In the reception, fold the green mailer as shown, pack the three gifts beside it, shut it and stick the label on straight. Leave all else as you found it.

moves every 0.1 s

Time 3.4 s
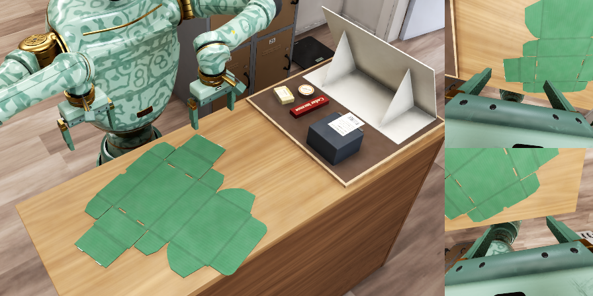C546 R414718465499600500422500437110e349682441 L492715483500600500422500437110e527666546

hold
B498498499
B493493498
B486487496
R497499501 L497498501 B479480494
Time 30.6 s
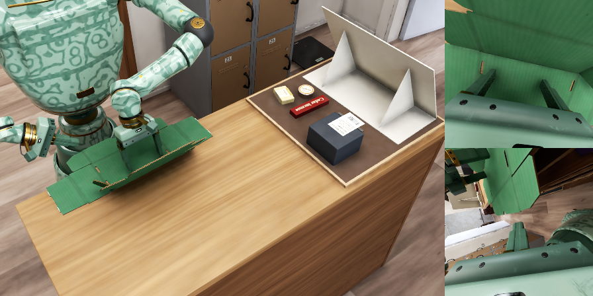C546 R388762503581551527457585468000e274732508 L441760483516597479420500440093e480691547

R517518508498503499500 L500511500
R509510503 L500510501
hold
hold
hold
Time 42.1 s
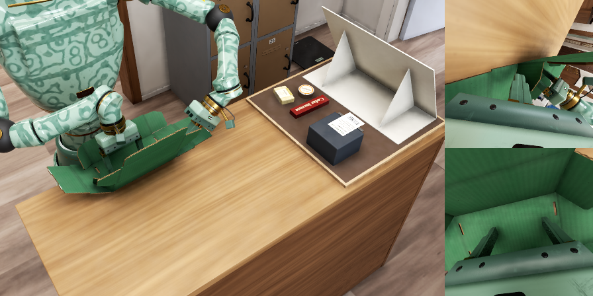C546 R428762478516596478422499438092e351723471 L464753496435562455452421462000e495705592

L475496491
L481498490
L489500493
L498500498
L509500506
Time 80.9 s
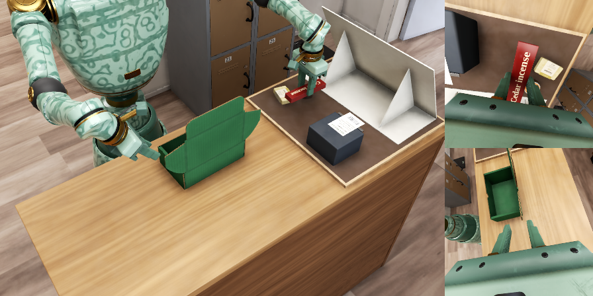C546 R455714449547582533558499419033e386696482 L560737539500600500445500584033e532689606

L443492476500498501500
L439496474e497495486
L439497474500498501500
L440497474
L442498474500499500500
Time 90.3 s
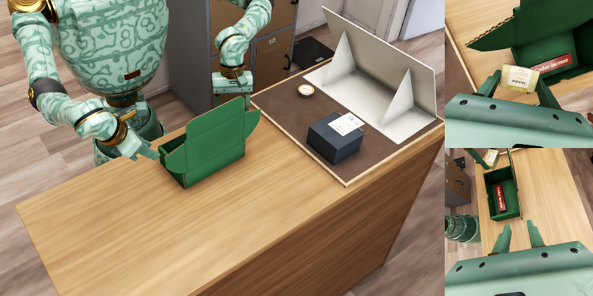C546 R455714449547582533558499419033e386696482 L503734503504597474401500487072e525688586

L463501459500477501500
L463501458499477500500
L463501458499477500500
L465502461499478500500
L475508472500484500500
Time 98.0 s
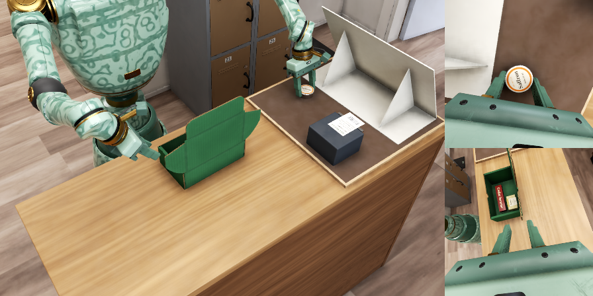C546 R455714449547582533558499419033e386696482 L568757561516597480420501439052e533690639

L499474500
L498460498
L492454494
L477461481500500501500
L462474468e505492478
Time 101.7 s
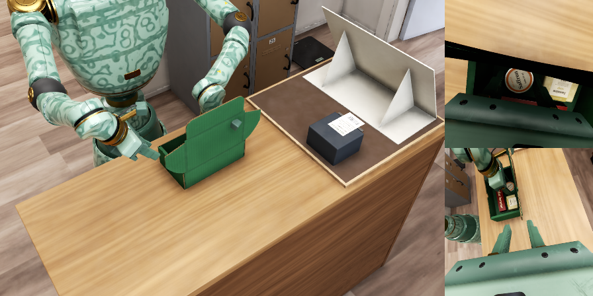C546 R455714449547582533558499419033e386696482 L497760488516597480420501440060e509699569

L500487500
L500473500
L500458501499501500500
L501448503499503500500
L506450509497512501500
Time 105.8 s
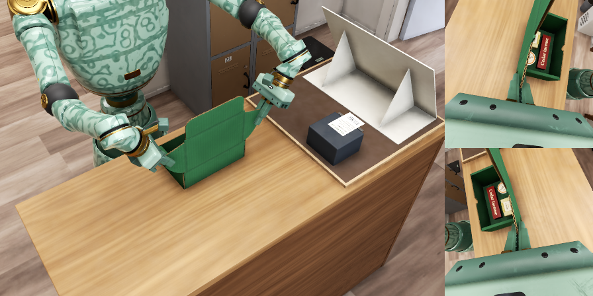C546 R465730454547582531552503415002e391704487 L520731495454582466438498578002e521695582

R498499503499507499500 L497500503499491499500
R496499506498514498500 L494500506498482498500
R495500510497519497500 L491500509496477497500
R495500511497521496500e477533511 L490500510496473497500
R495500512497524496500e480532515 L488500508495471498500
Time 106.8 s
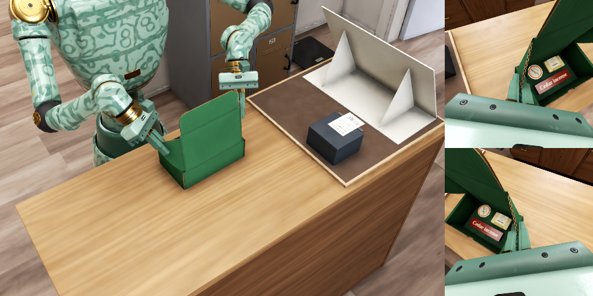C546 R462731465561575474470492405002e374731499 L510732501509575435400508495002e528704606

R503503512501528495500 L488502499494471501500
R504503512501528495500 L489502499494472501500
R505503510501527494500 L490502497494473502500
R505503509501526494500 L490501496494474502500
R505503509500524493500 L491502496493475501500
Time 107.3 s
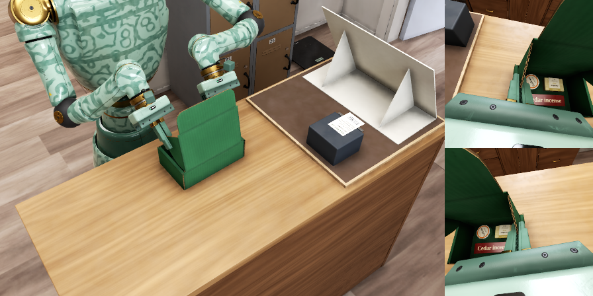C546 R464732470550569447429497430002e383739513 L505733500538570439414502449002e520712595

R504505508499522492500 L491503497491477500500e478517479
R500509508492514489500 L493507500487485494500e486516494
R496512507486505487500 L495510504483495489500
R494513506484499488500 L496511506484500487500
R494512504485498490500 L497510505486501487500
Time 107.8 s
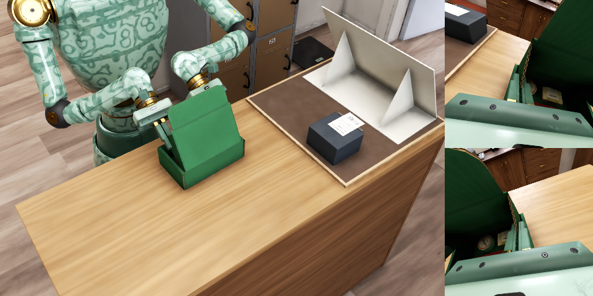C546 R464736474551544426417504445002e373744518 L501738501559544433426496432002e514721594

R495511503487497492500 L499509504488502489500
R496510502488497493500e472498492 L500508504490503490500
R497508502490497495500e478497493 L500506503493504491500
R497507501491496497500 L500505502494503492500
R498505501495497498500 L500503502496502495500
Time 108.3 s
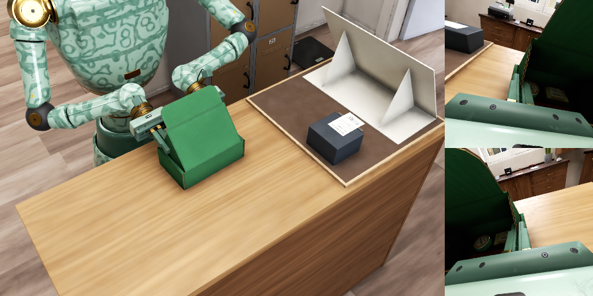C546 R462741475560522423421501439002e359744515 L501742502561522424422499437002e515722599

hold
L500500500500500500500
hold
R500500500500500500500
hold
R499500501500500500520
R494498507
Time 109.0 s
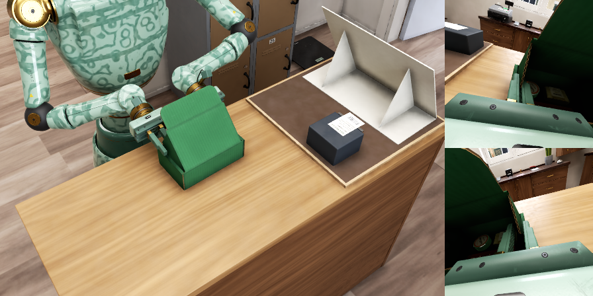C546 R462741476560522423421501439022e359744515 L501742502561522424422499438002e515722599

R487495514500499501500
R483491520500497505500
R482488522501495509500
R486484516501492517500e496495490
R490482510502488525509e508490481
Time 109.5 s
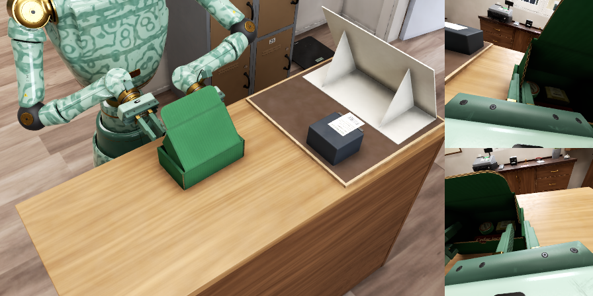C546 R453735485561534429428487432024e353744515 L501742502561522424422499438002e515722599

R492480507503486528500e519491482
R493480508503485529507e529493488
R493480509502485529500e540495494
R493480508502486528507e549496502
R495483506502488524500e549497509
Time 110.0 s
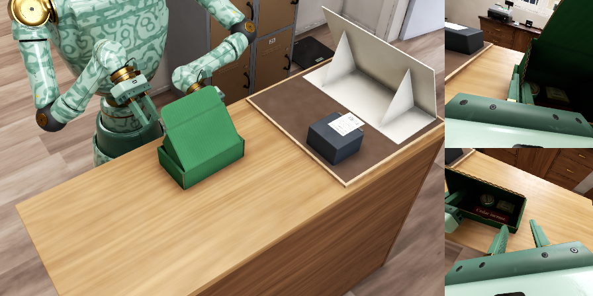C546 R449725489551567447462462416045e369741510 L501742502561522424422499438002e515722599

R498486505502490519500e539490500
R501486505502490516500e517468464
R503483504502487517507e499435429
R503481504504484521500e497412425
R505479504507482524507e505411446
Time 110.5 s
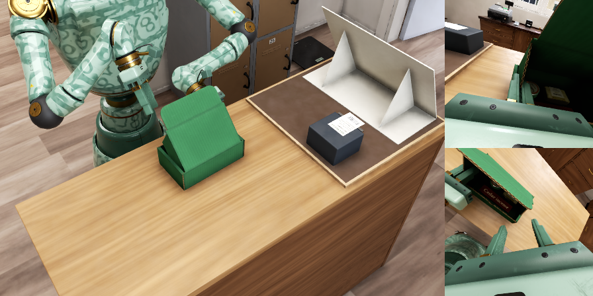C546 R450718491538583459494458410052e378716489 L501742502561522424422499438002e515722599

R512476504509480522500e515426471
R518475504510478520508e521437486
R523477503510477520500e526444496
R529482496510479517508e530454504
R535490488509482513500e533469511
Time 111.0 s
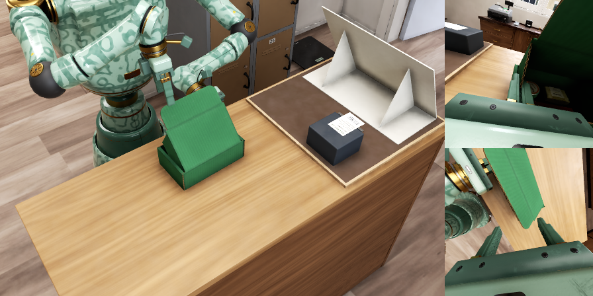C546 R462706491511598486545482412075e390683482 L501742502561522424422499438002e515722599

R539498481507485509505e535479516 Le502498499
R540503478505489505500e536487521
R534508481503492503503e534498523
R524513489502493502500
R512516498501495501500
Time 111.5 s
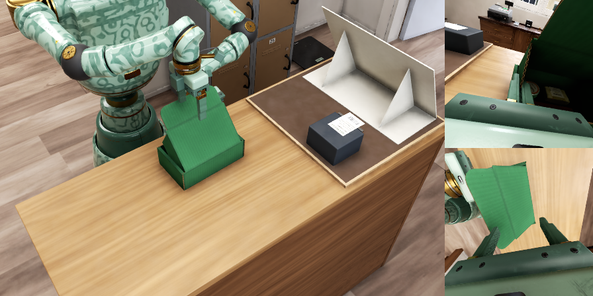C546 R479710482503600496561495421083e408677492 L501742502561522424422499438002e515722599

R500517507
R493517511500500499500
R491517510
R493517508500500500503
R495517506500500500503
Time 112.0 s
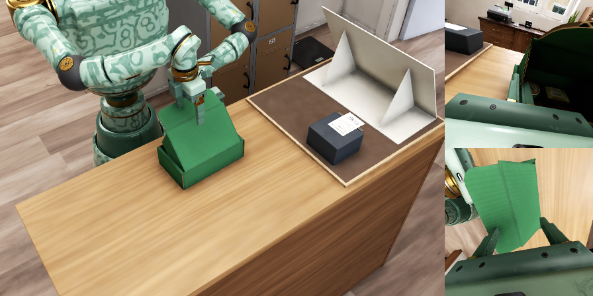C546 R476717486503600496562495422085e405684491 L501742502561521423422499438002e515722599

R497516504
R498515503
R498515502499500500500
R499514501498500499500
R500513500497500498495
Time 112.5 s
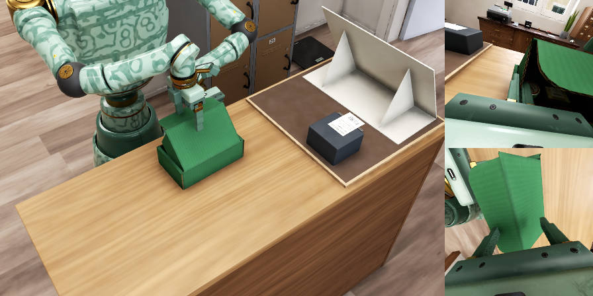C546 R475725488504600495562493422080e404689490 L501742502561521423422499438002e516722599

R500512499497500498500
R501511499498500498493e497514502
R501510499498500498500
R501509499498500498491
R501508499
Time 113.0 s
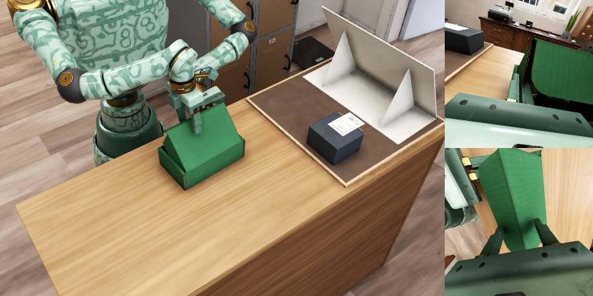C546 R475730487507599491562489422064e402695491 L501742502561521424422500437002e515722599

R501507498497501498491
R502506497495501496500
R502505497493500495490
R502504497492500494500
R502504497492500494490
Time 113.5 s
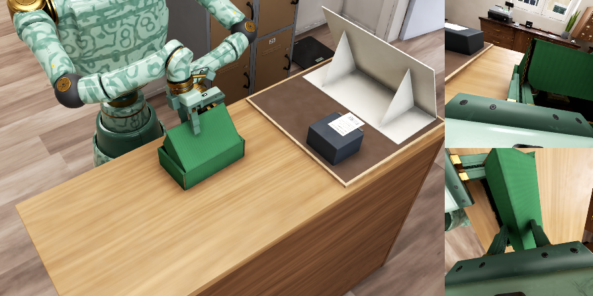C546 R476731486515597480560475424040e400698490 L501742502561521424422499438002e515722599

R502503496492500494500
R502504498494500495497
hold
hold
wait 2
L499499502500500501511
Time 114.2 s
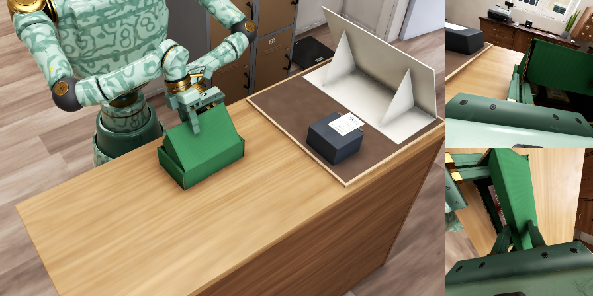C546 R477731486521594474558466426036e397701490 L501742502561521424422499438002e515722599

L494498507
L488495514501501500500
L484494521
L482491523502501500500e499506510
L488485524509503503500e506498510
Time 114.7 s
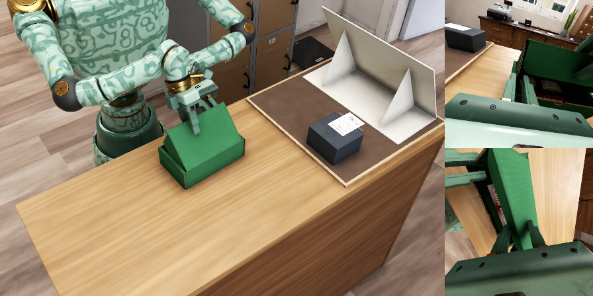C546 R477732486521594474559467426036e397701490 L495739510560523423421500439013e515725603

L496480524517505506500e512490511
R498504500496501497500 L503476524523506508500e515484509
R496508501492501494500 L508473522526507509500e514478502
R495511501491501494500 L509471520528507509500e515474495
R495511500493501495500 L510468518527508507500e517465488
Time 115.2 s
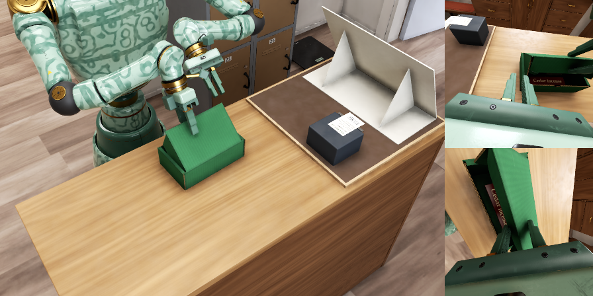C546 R476734486527590465556456429036e394705490 L496727523545561435414511451013e522715606

R496512501498501498500 L513458509524511500500e519454484
R497512502502500501500 L518447500520514493497e517447482
R497511502506500505500 L520440492515516489500e512449483
R497510502510501508503 L520439487512517486497e507456484
R497508502513501510500 L520440485510518485500e503458486
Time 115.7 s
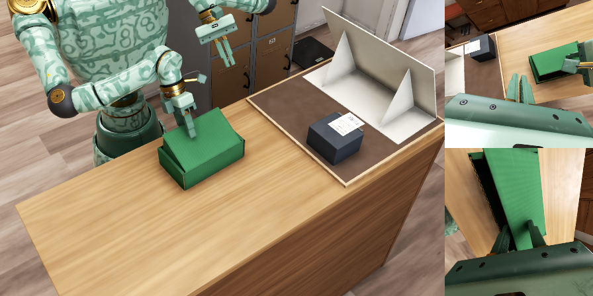C546 R474738488523592470557462427037e393707490 L505699523539576447408535482005e529690597

R497508504515500511506 L519443486509517486495e502458490
R496506506516500512500 L514456490506513489500
R496505506516500512504 L509471493504508493500
R496505506516500512500 L505485497501504496500
R496505506515500512503
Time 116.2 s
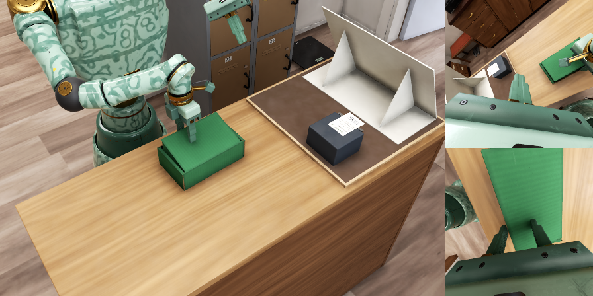C546 R472741490502600497561496421048e400701491 L511678518541575447414551506000e530676593

R497505505513500510500
R497505504510500507500
R498505503507500505500
R498506502505500504500
R498506502504500503500
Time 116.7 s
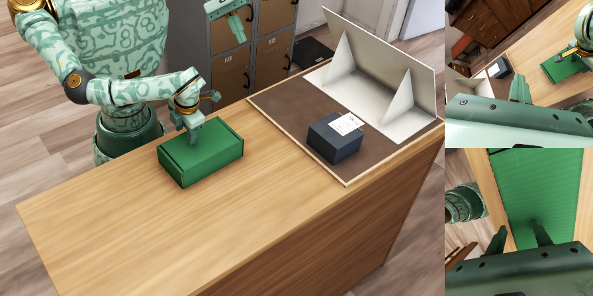C546 R471743492490599513561516422052e405698494 L511678518541574447414551506000e530677593

R499506502503500503503
R499505501
hold
hold
R499504501
hold
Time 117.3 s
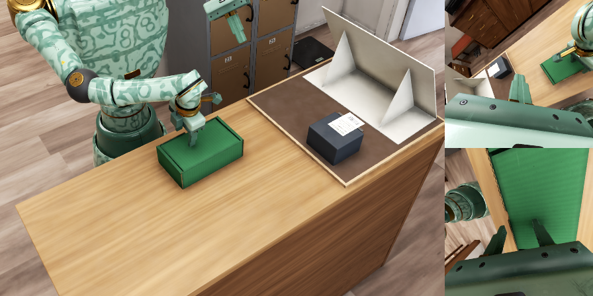C546 R470744492487598515560520423055e406698495 L511678518541574447414551506000e530677593

L501500499
hold
hold
hold
R499494501499500499500
R499482501496501497500
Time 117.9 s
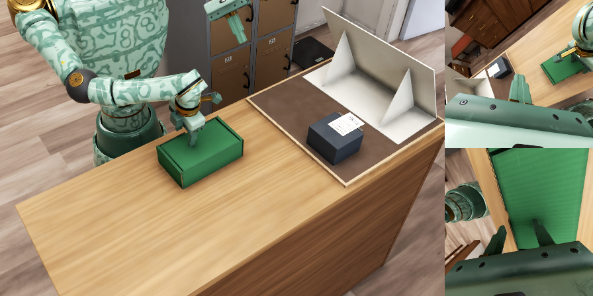C546 R470744492488598515560519422055e406698494 L512679518541574447414551506000e530677593

R501468500491501493500e490490490
R504462500486501490500e491488490
R512470499481502487500e494494494
R519482498478502485494e498503500
R524491498476503483500e501512505
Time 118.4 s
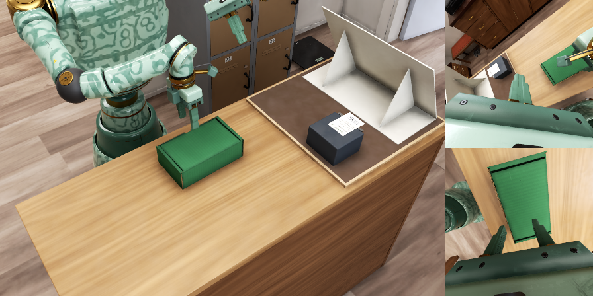C546 R475729492508599486558483420053e402695490 L511679518541574447414551506000e530677593

R525497498475503483492
R525500498475502483500
R526500497475502483495
R526500497475502483500
R525500498476502483493
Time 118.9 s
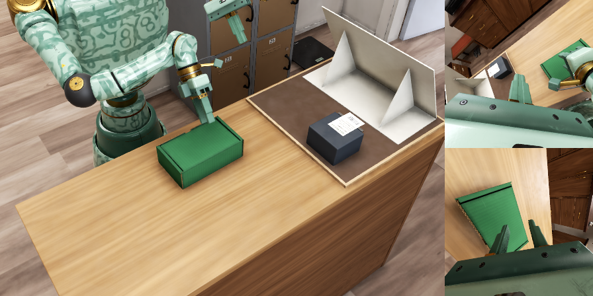C546 R488728490533578447544438435040e404702495 L511679517541574447414551506000e529677593

R522500498478502484500
R518500499482502487500
R510500499489501493500
R503500500
hold
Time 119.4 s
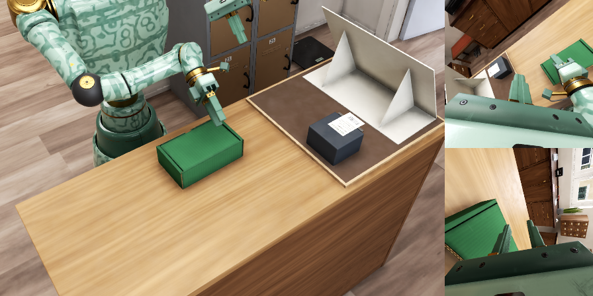C546 R497728490545550426526413458033e407705499 L512679518541574447414551506000e529677593

hold
hold
R500500500
R500501499
hold
R499500500
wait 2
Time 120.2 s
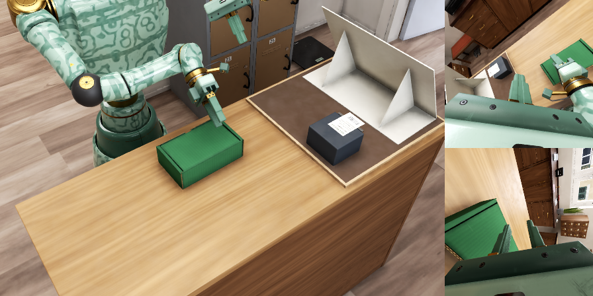C546 R497728490545550426526413458033e407705499 L512679517541574447414551506000e529677593

hold
B501505500
B503513500
B505522500
B506530500
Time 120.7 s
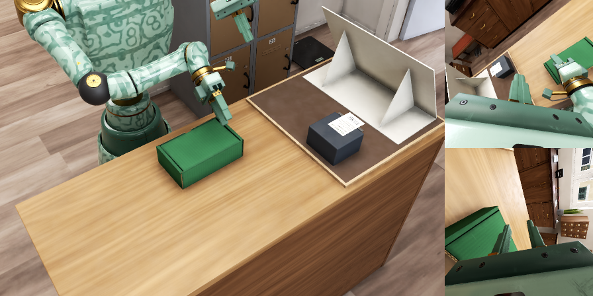C546 R503728492545550426526413457033e412705501 L518679520541574447414551506000e534677595

B508538500
B510545500
B511551500
B511556500
B512560500
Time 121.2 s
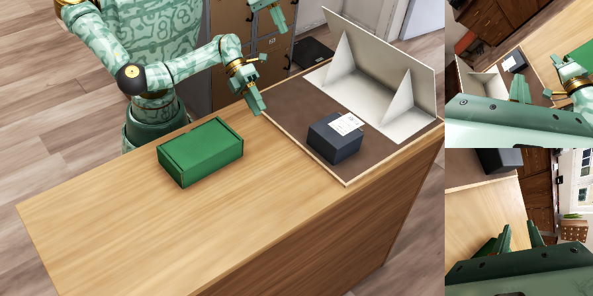C546 R528728503545550426526413458033e436705511 L543679531541574447414551506000e558677606

R500499501 B513563500
B514564500
B514563500
B513562500
B512559500
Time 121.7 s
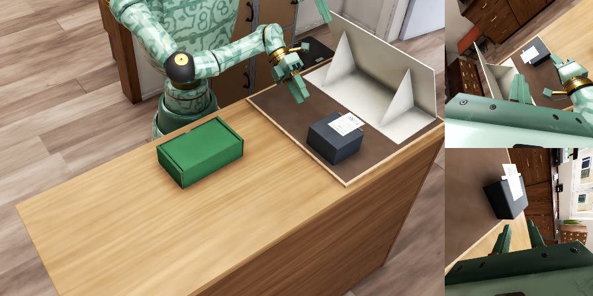C546 R561728517545550426527413458033e468705525 L575679545541574447414551506000e590677620

B511555500
B511550500
B510543500
B508536500
B505528500
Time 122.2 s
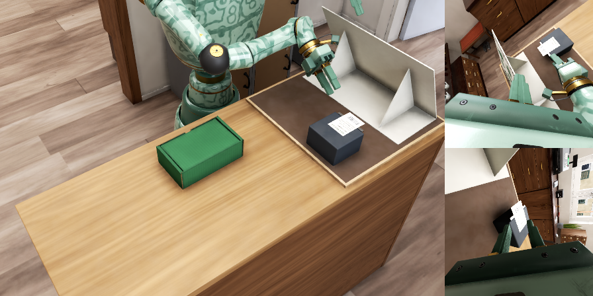C546 R583728527545550426527413458033e492705536 L598679555541574447414551506000e614677630

B504520500
B502510500
hold
hold
hold
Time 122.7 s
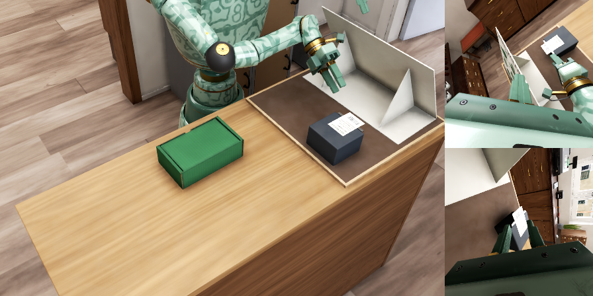C546 R586728528545550426526413457033e497705538 L601678556541574447414551506000e619677632

hold
hold
hold
hold
hold
hold
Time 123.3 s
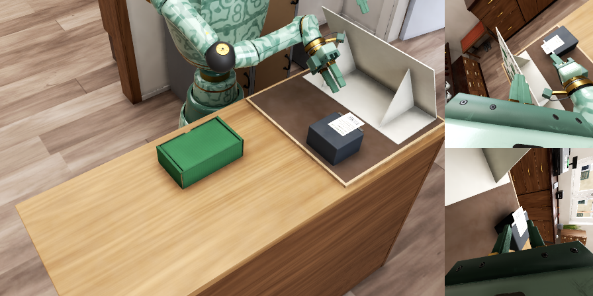C546 R586728529545550426526413458033e497705538 L601679557541574447414551506000e619677632

R502507496493500495500
R504516491485500491500
R505523487479501487500
R506524487477501486500
R507519486481500489500
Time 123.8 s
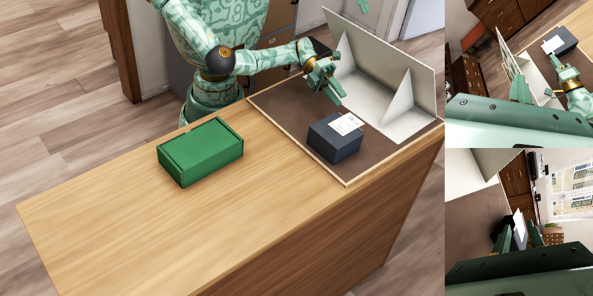C546 R589737523550519416510402483033e497710541 L601679557541574447414551506000e619677632

R509511486488499492497e508502510
R509505485493499496500e508496506
R509501486497500498500e508495504
R508501487499500499500e506496503
R507500489499500499470e505496503
